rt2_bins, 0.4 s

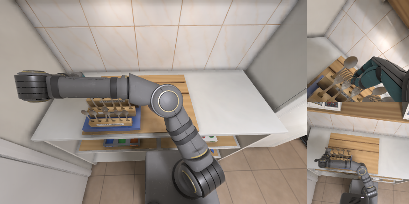R 366 428 230, 21 0 -98, 97 -7 21, 0, tips 12 32 104, 14 44 106, 5 37 59. Base. Head -2 53. Camera 14 157 595, 60 -2 -80, -3 -100 0

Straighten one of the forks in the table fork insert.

0 122 123 129 136 115 130 255 128 128 128 128 128 128 128 128 128 128 128 128 128 128
